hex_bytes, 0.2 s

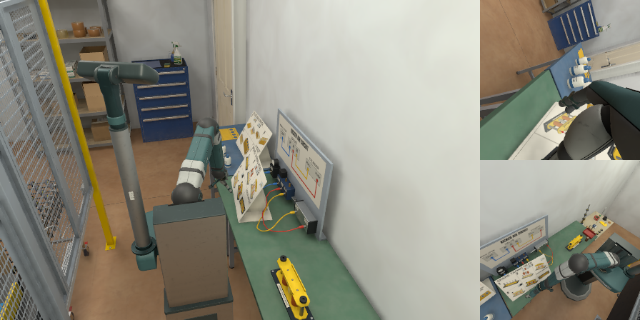R -77 1133 1593, 42 89 18, -31 -5 95, 96, tips 15 -12 123, 24 106 124, 6 106 126. Base. Camera 1234, 0 52 86, 100 0 0

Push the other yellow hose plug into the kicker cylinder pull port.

87D7FD9928BD8CF874000800800800800800800800800800800800800
